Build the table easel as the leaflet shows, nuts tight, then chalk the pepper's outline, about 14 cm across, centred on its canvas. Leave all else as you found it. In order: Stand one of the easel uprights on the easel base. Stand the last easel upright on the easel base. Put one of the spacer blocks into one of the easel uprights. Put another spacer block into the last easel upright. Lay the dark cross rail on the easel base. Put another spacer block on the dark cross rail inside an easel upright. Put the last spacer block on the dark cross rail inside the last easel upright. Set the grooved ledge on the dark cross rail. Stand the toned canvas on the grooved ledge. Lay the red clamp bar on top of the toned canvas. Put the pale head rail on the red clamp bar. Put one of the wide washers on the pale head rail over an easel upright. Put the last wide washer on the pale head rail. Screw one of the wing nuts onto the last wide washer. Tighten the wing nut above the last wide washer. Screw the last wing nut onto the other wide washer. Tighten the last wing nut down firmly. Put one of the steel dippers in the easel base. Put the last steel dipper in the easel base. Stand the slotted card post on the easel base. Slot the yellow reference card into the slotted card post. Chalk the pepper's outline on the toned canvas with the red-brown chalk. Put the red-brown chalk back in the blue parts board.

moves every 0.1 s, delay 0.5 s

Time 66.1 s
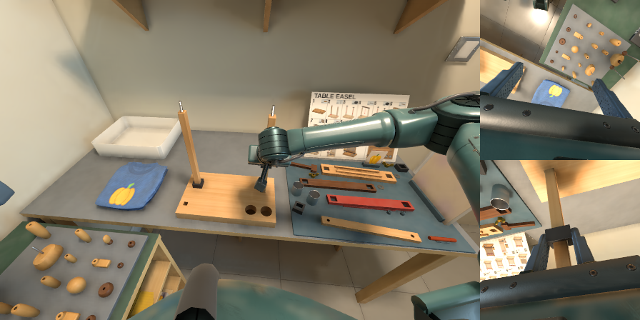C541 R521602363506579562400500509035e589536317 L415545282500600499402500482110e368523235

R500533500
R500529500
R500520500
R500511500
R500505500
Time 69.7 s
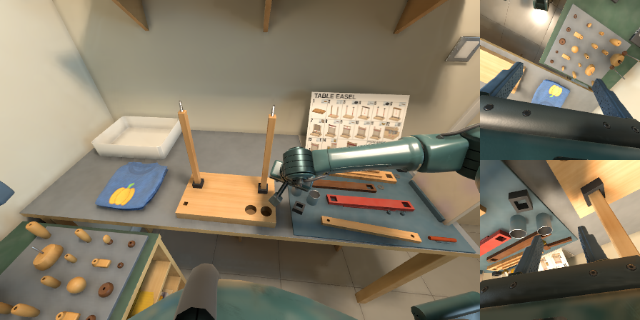C541 R540613353513585550409490541056e603543308 L415545282500600499402500482110e368523235

R528497509495516506500
R528497508495516506500
R528497508495517506500
R528497508495516506500
R528498509496516506500
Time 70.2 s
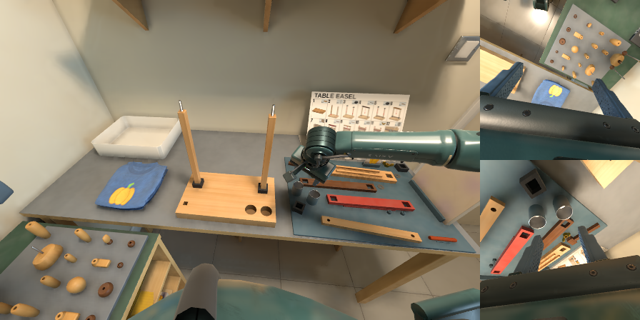C541 R556610357517591537428486568056e611541301 L415544282500600499402500482110e368523235

R527498509496516506500
R527497509495516506500
R527496509495516506500
R527497508495516506500e500496501
R527497509495516506500
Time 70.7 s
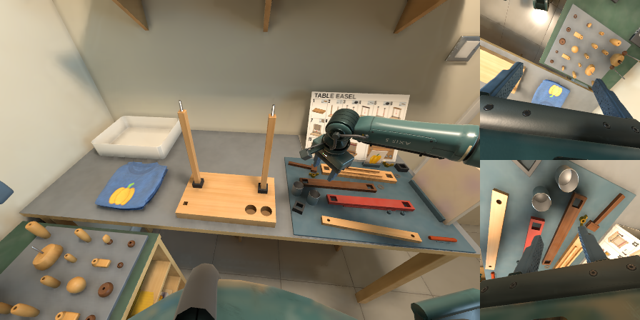C541 R571608362515596523454487588056e615541297 L415544282500600499402500482110e368523236

R527497510495516506500
R528498510496516505500
R532502511497513504500
R532506511497509503500
R521511508
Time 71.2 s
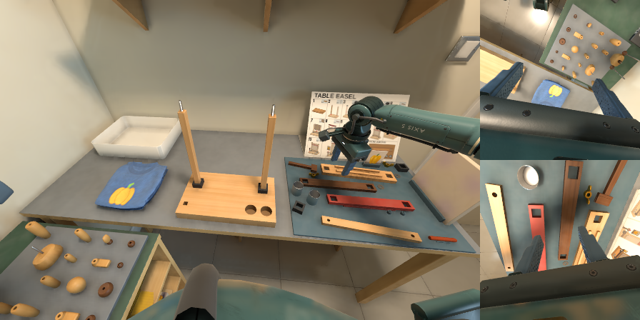C541 R587607367508599509487492599056e616540296 L415544282500600499402500482110e368523235

R508513503500501500500
R501509500
hold
R500501500
hold
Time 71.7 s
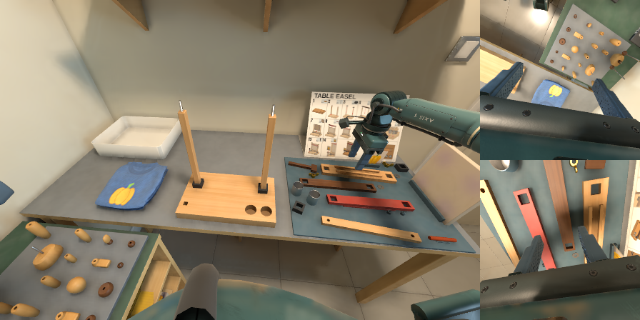C541 R602607373501600501510499600056e614542299 L415545282500600499402500482110e368523236

R500501500
R500508500
R500518500
R500531501
R500541501
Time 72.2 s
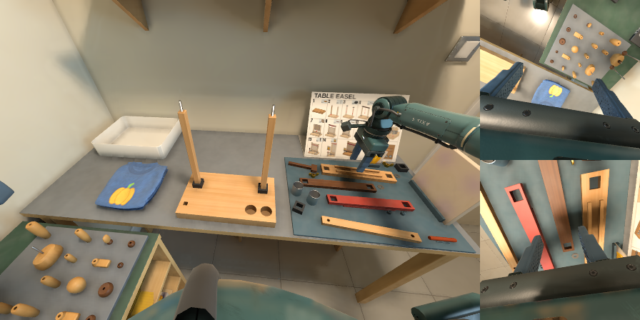C541 R604611373501600501511499599056e613543299 L415545282500600499402500482110e368523235

R499544500
R499541500
R499532500
R500523500
R501516500
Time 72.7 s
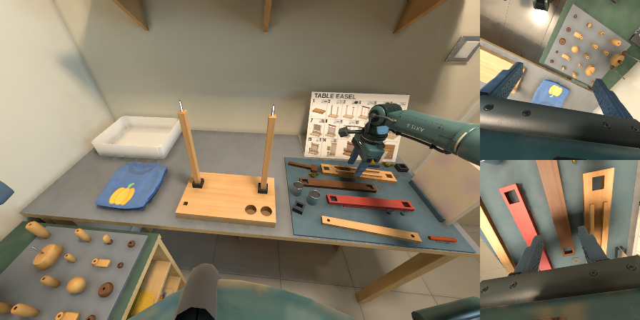C541 R604619374501600501511499599056e612546300 L415545282500600499402500482110e368523235

R500512500
hold
hold
hold
R500500500500500500460
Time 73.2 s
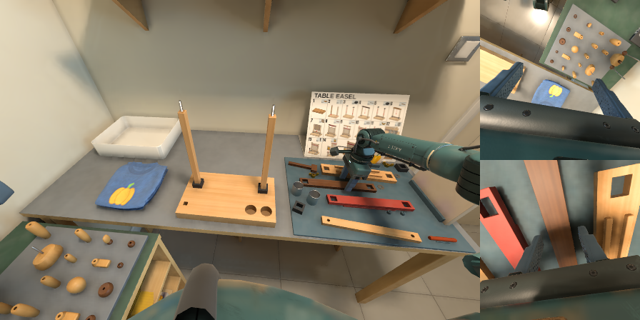C541 R604638373501600500510499599056e607555303 L415545282500600499402500482110e368523235

R500500500500500500460
R500500500500500500460
R500500500500500500460
R500500500500500500490
R500500500500500500490
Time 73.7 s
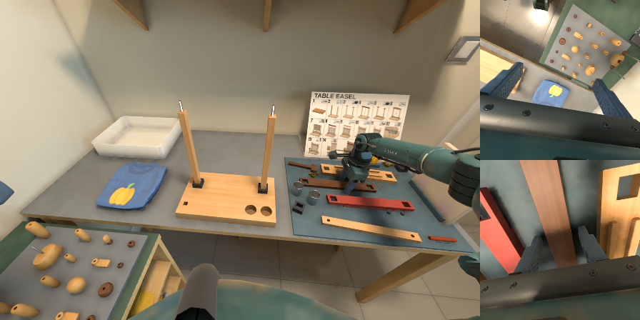C541 R604641373501600501510499599055e606556304 L415545282500600499402500482110e368523235

R500500500500500500490
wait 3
R500493500
R499484499500501500500
R490473496500503500500
R480466493500505500500
R473465490500511500500
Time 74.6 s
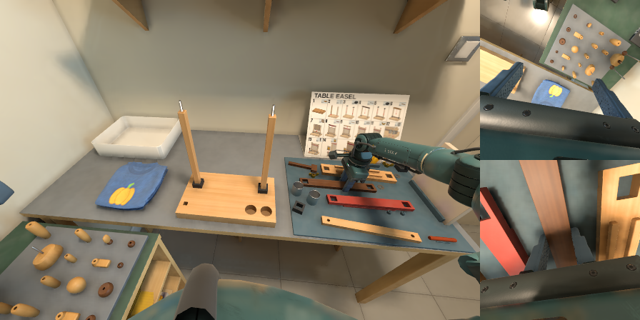C541 R604641373501600501510499599035e605556304 L415545282500600499402500482110e368523235

R470470488500516501500e510483493
R472476489500518501500
R475479491499519501500
R478481491499519500500
R477480492500519500500
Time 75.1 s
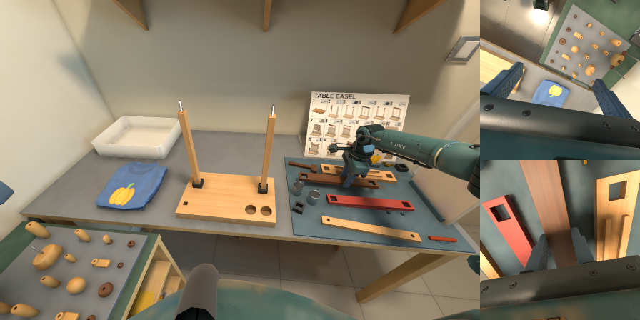C541 R599631372501600501514499599035e610551301 L415545282500600499402500482110e368523235

R477481491500519500500
R478481491500519500500
R478481492500519501500
R478480492500519501500
R478481491500518500500
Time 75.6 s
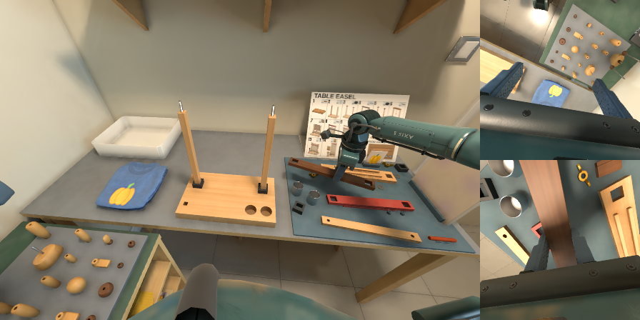C541 R585618366501600501546499589035e614544298 L415545282500600499402500482110e368523235

R477480492500519500500
R478481492500519500500
R478481492500519500500
R477480491500519501500
R478481491499518501500e494491506
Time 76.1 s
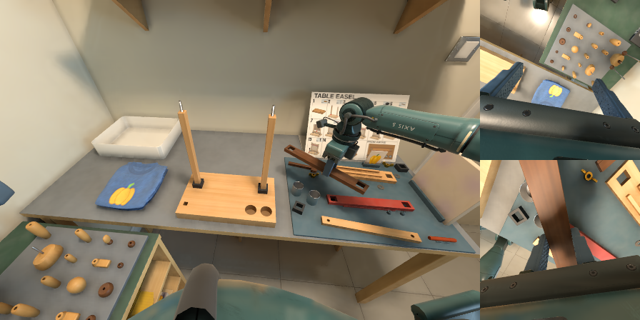C541 R573607361501600501574499567035e614541298 L415545282500600499402500482110e368523235

R478480492499519500500e493491507
R478481492500519500500e492490507
R477481491500519500500e493492506
R477480491500519500500
R478480492500518500500
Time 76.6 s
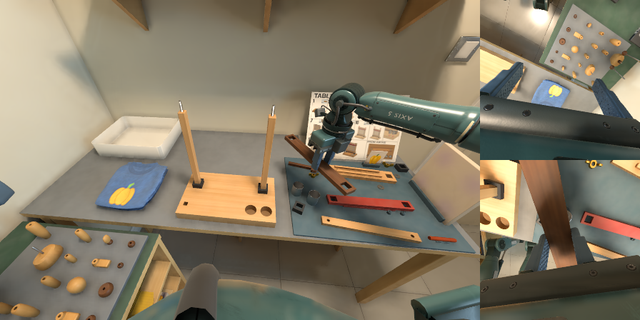C541 R561597357501600501593499538035e612538300 L415545282500600499402500482110e368523235

R478481491500518500500
R477481491500519501500
R477480492500519501500
R478481492500519500500
R478480492500519500500
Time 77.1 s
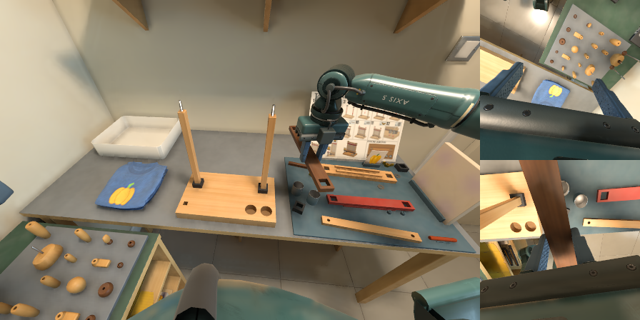C541 R549586352501600501600499503035e608533304 L415544282500600499402500482110e368523235

R477480493500519500500
R477481494500519500500
R477481495500519500500
R476481495500519500500
R476481496500519500500
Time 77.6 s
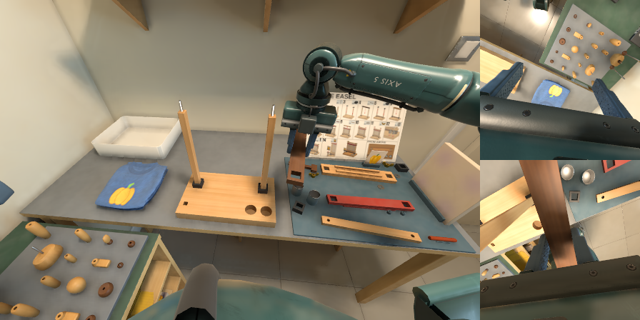C541 R537576347500600501595500468035e602529308 L415545282500600499402500482110e368523235

R476481497500518500500e480484506
R476481499500518501500
R476482501500519501500
R475483503500519500500
R475483506500518500500
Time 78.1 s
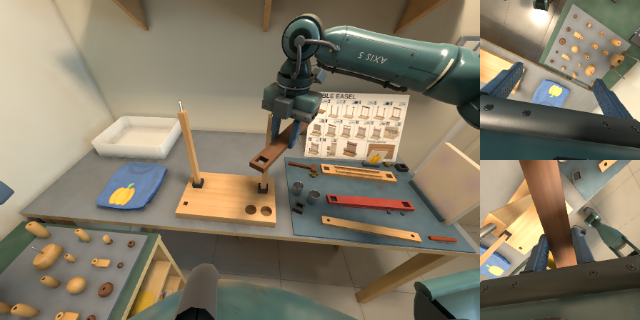C541 R523565344501600501575500434035e590522314 L415545282500600499402500482110e368523235

R475484508500519500500
R476485510500519500500
R477486514500518500500
R478488517501518500500
R478490520501519500500
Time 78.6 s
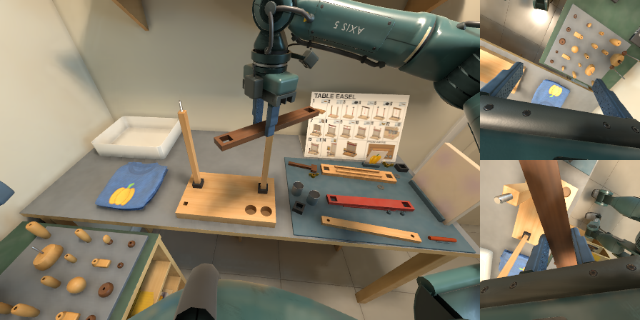C541 R512556344500600501551501414035e580515316 L415545282500600499402500482110e368523235

R478491523500518500500
R476491527500516500500
R474490531501514500500
R477495528501509500500
R482503521501504500500
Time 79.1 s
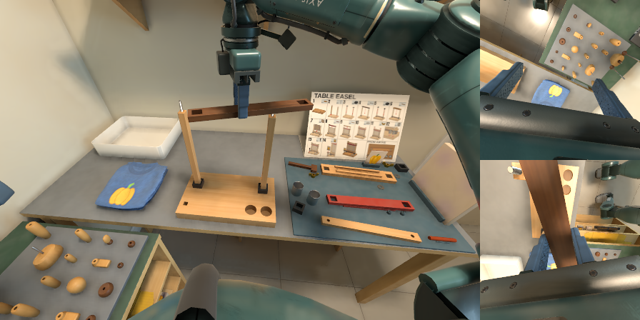C541 R499548350501600501518501402035e565510318 L415545282500600499402500482110e368523235

R490510513
R497512506
R500510501
hold
hold
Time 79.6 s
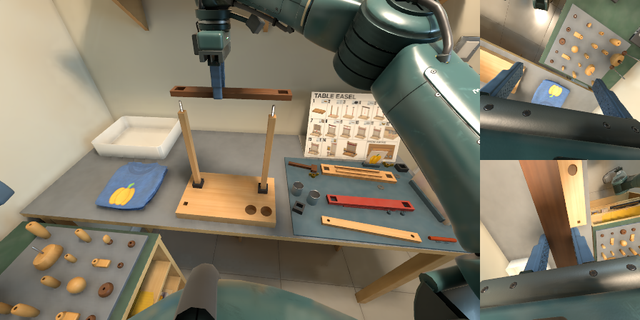C541 R486543364501600501491501400035e540509316 L415545282500600499402500482110e368523235

R500499500
hold
hold
R500503500
R500508500
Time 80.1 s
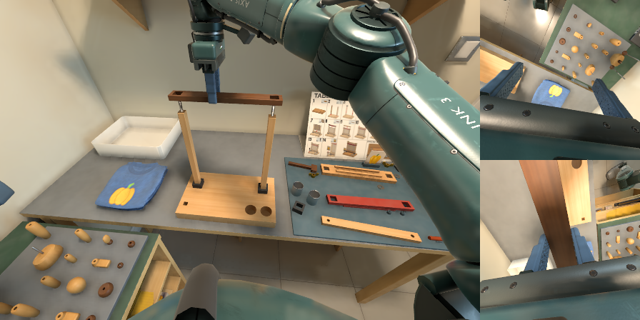C541 R483548367501600502490502401035e536512316 L415545282500600499402500482110e368523235

R500513501
R500515500499500500500
R500514499
R500511500
R500507500
R500504500
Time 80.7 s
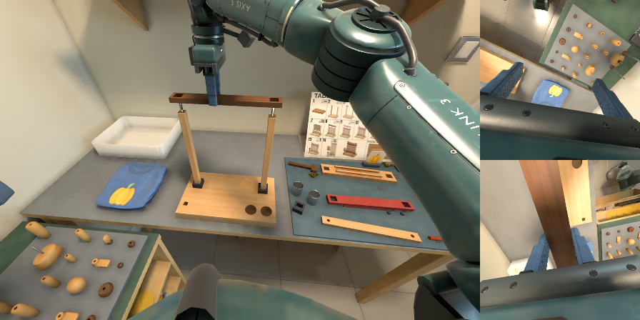C541 R483551368501600502490502401035e537513317 L415545282500600499402500482110e368523235

R500503500
R500503500
R500504500
R501504500
R501503500
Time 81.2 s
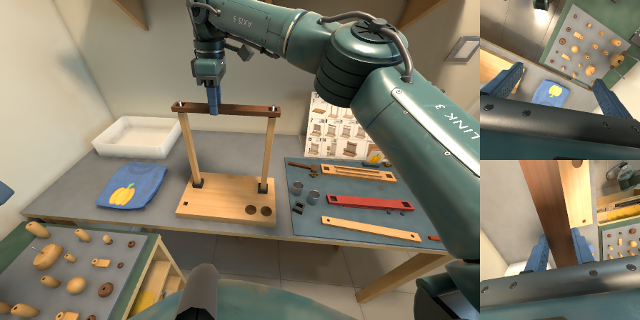C541 R483556368501600501490501401035e538515318 L415545282500600499402500482110e368523235

R500501500
hold
hold
R500509500
R500520500
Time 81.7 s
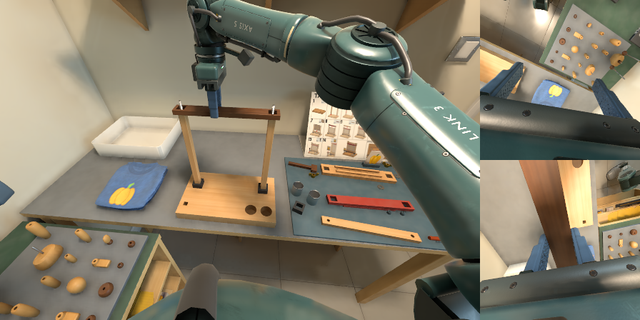C541 R483558368501600501490501401035e539516319 L415545282500600499402500482110e368523235

R501530501
R500535500
R500537500
R500537500
R500538500
R500538500
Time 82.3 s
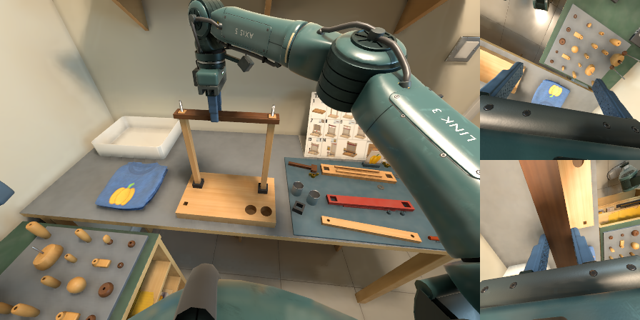C541 R483562368501600501490501401035e540518320 L415545282500600499402500482110e368523235

R500538500
R500538500
R500537500
R500537500
R500538499
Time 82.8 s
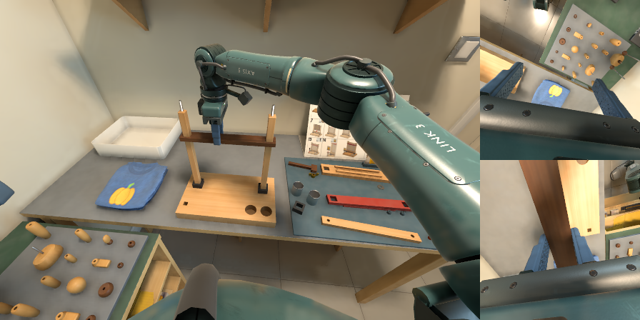C541 R483582368501600501490501400035e543528322 L415545282500600499402500482110e368523235

R500538499
R500537500
R500536500
R500535500
R500530500
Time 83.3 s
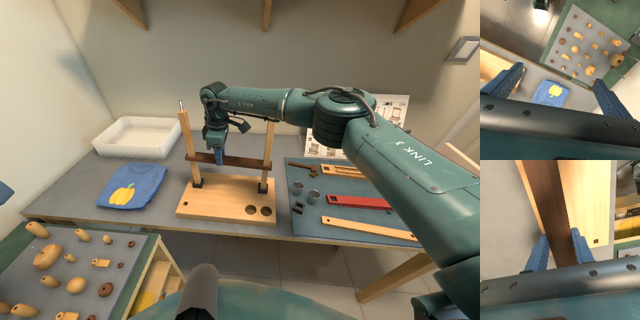C541 R483603367500600501491501400035e543538323 L415545282500600499402500482110e368523235

R500521500
R500512500
R499506500
hold
hold
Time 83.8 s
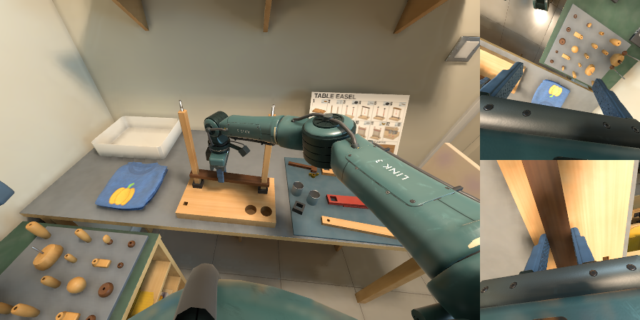C541 R483623367500600501491501400035e540549322 L415545282500600499402500482110e368523235

hold
R499502500500500501512
R499501500
R500500500
R500498500
R500495500
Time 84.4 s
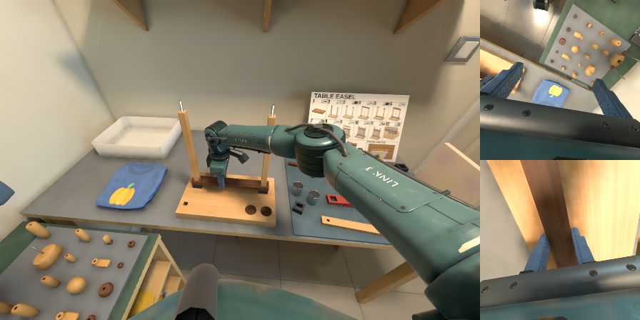C541 R483629367502600501491501400035e538553321 L415545282500600499402500482110e368523236

R500492500
R500487500
R500483500
R500484501
R500489500
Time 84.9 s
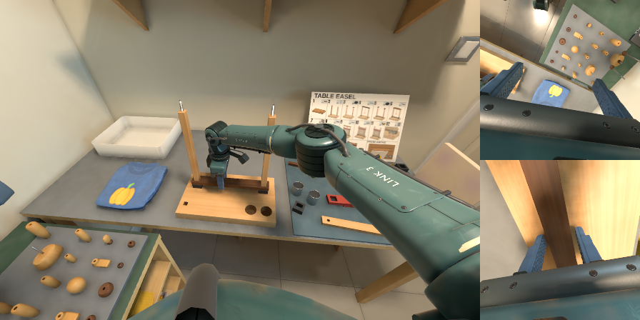C541 R483629367501600501491501400047e538553321 L415545282500600499402500482110e368523235

hold
R500498500
hold
hold
hold
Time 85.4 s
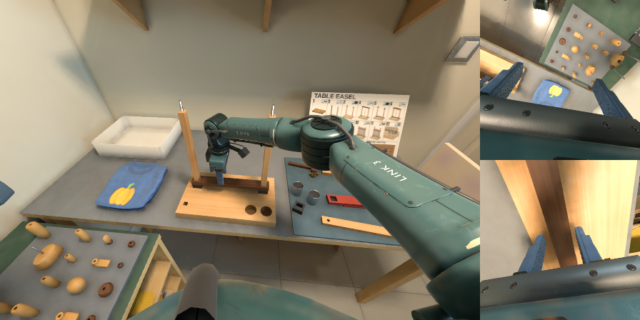C541 R483622367501600501491501400047e540549322 L415545282500600499402500482110e368523235

R500501500e502511499
Re504517498
R502501500e505520497
Re503520496
R501501500e500519496
Re498519495
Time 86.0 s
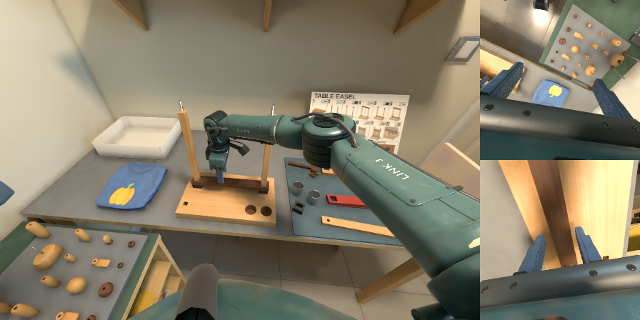C541 R483620367501600501491501400047e541548322 L415545282500600499402500482110e368523235

R500501500e497519494
Re496518493
R500501499e494517493
R500501499e493517492
Re492516492
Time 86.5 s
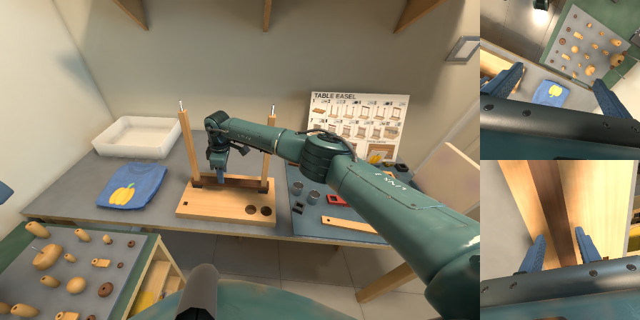C541 R483620367500600501491501400047e542557321 L415544282500600499402500482110e368523235

R500501500500500500497e491515492
R500496496e496511495
R500489491500500499500e502506498
R502489478e513514496
R506495462
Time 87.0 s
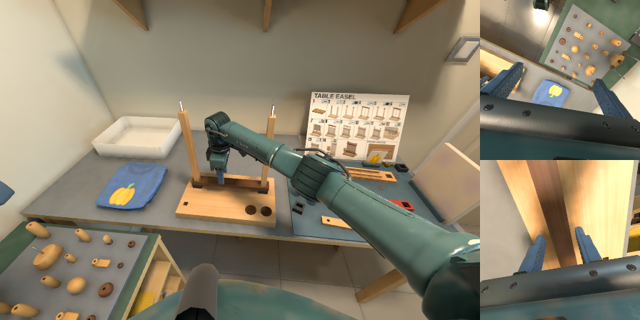C541 R483621367500600501491501400047e540568317 L415545282500600499402500482110e368523235

R521500458500501501500
R536500465500502502500
R547501474502505506500
R551501480505508510500
R549500483506509513500
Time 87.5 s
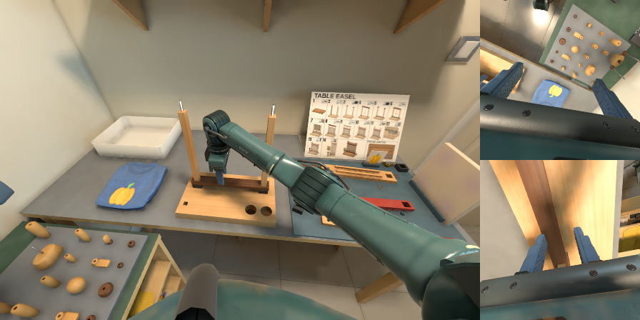C541 R484617360501600502490502400044e540574314 L415545282500600499402500482110e368523235

R544499485506510515500
R544499488506510515500e554515457
R547500490506509515500e551511451
R550502493505509515500
R551503496504510516500
